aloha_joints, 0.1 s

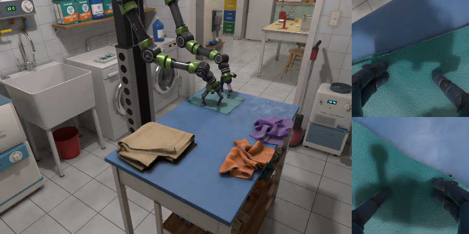R joints -13 17 67 14 -49 157, 605 -81 879, -3 -2 -100, -86 -51 4, 70, tips 0 -43 145, 12 43 147, -12 44 146. L joints -12 18 66 15 -49 156, 613 93 880, -4 2 -100, 87 -50 -5, 71, tips 0 44 146, 12 -44 147, -12 -44 146. Torso joints 780. Base. Camera 1268 -1390 1638, -51 70 -51, 82 57 -3
[-0.201, 0.319, 1.153, 0.253, -0.860, 2.717, 0.56, 0.000, 0.044, 0.146, 0.012, -0.044, 0.147, -0.012, -0.044, 0.146, -0.228, 0.299, 1.177, 0.241, -0.853, 2.736, 0.55, 0.000, -0.043, 0.145, 0.012, 0.043, 0.147, -0.012, 0.044, 0.146, 0.780, 0.000, 0.000, 0.000]

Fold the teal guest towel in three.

[-0.200, 0.316, 1.147, 0.253, -0.863, 2.715, 0.36, 0.000, 0.027, 0.144, 0.012, -0.031, 0.146, -0.012, -0.031, 0.145, -0.226, 0.298, 1.167, 0.241, -0.854, 2.732, 0.40, 0.000, -0.030, 0.144, 0.012, 0.033, 0.147, -0.012, 0.034, 0.146, 0.780, 0.000, 0.000, 0.000]
